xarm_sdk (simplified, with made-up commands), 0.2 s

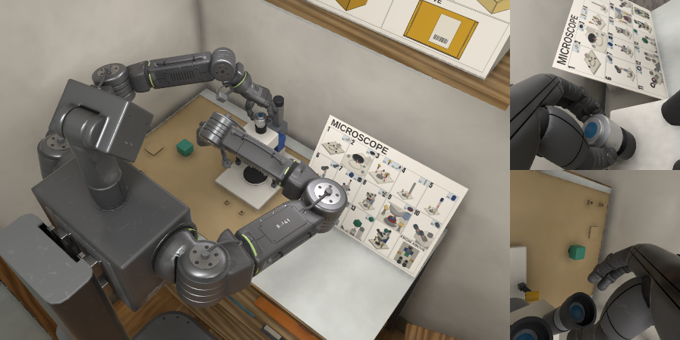R 445 103 278, 73 4 -68, -39 85 -36, 53, tips 12 7 105, 20 72 106, 5 72 105, -9 34 55, -18 33 50. L 590 82 263, 3 -1 -100, -51 86 -3, 29, tips 12 -19 104, 20 -60 105, 4 -60 105, -8 -36 47, -18 -35 43. Base. Camera -182 -554 1278, 47 40 -78, 64 -76 0
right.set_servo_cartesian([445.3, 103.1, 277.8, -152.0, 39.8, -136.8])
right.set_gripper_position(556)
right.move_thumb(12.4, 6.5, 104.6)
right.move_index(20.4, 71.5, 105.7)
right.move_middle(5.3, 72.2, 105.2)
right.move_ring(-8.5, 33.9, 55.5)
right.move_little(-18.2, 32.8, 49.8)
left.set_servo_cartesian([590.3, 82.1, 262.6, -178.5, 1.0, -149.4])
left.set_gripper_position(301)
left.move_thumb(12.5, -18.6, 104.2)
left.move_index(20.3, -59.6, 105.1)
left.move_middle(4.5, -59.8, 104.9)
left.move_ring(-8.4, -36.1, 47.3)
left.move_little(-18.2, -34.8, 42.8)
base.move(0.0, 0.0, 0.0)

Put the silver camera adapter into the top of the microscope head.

right.set_servo_cartesian([445.2, 103.4, 277.9, -152.0, 39.8, -136.8])
right.set_gripper_position(554)
right.move_thumb(12.4, 6.1, 104.1)
right.move_index(20.4, 71.7, 105.7)
right.move_middle(5.2, 72.3, 105.2)
right.move_ring(-8.6, 34.2, 55.3)
right.move_little(-18.0, 32.8, 49.9)
left.set_servo_cartesian([590.8, 82.1, 255.8, -178.5, 1.0, -149.4])
left.set_gripper_position(143)
left.move_thumb(15.0, -42.6, 97.0)
left.move_index(18.8, -47.2, 101.5)
left.move_middle(4.5, -48.4, 101.1)
left.move_ring(-8.6, -35.4, 47.1)
left.move_little(-18.0, -34.8, 42.7)
